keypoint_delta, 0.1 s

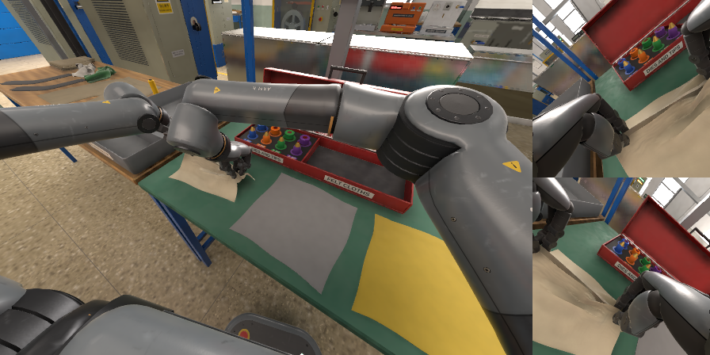R -90 363 373, 0 100 0, 52 0 85, 0, tips 17 39 122, 24 55 125, 6 55 124, -14 43 56. L -242 363 479, 0 100 0, -52 0 -86, 0, tips 17 -39 122, 24 -54 126, 6 -54 123, -14 -43 56. Base. Head 14 46. Camera 418, 0 72 70, 100 0 0

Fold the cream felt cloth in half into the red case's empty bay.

R500498500t505535481i498478490m500484490r500499501 L501498500t505465481i498524489m500515491r500501501 B500500500
